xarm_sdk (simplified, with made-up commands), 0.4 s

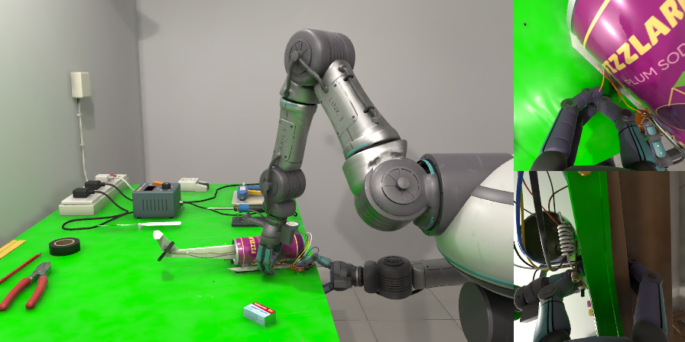R 251 281 -10, 28 95 -10, -8 -8 -99, 33, tips 0 -21 96, 8 23 97, -8 24 97. L 222 347 15, 11 15 -98, 80 -60 0, 0, tips 0 -4 95, 8 -1 97, -8 4 96. Camera -590 366 370, 98 0 -20, 0 -100 -1
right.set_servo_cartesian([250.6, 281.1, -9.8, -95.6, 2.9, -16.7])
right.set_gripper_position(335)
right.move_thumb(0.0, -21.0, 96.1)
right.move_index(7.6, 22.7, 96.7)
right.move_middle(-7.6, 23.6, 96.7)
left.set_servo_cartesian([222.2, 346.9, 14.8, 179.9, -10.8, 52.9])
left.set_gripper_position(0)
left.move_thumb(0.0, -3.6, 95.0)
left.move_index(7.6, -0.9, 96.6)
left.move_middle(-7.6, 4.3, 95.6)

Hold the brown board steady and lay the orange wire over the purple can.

right.set_servo_cartesian([250.4, 280.9, -9.7, -95.6, 2.9, -16.7])
right.set_gripper_position(182)
right.move_thumb(0.0, -10.0, 93.8)
right.move_index(7.6, 11.9, 94.7)
right.move_middle(-7.6, 14.4, 94.9)
left.set_servo_cartesian([230.3, 340.7, 47.4, 179.0, -6.3, 55.9])
left.move_thumb(0.0, -11.6, 90.0)
left.move_index(7.6, 7.6, 92.8)
left.move_middle(-7.6, 9.9, 92.6)
